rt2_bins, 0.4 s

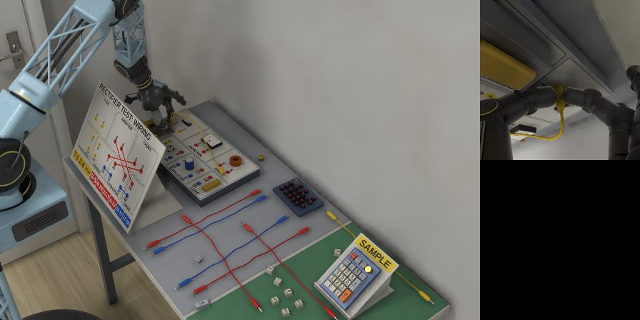R 723 261 48, 36 -18 -92, 72 68 14, 5, tips 0 -16 158, 30 95 176, 0 13 162, -30 94 177. Base. Camera -204 -1207 1358, 49 58 -65, 76 -64 1

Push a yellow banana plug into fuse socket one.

0 112 137 149 128 128 128 218 128 122 128 128 145 118 128 136 127 128 142 120 128 128 128
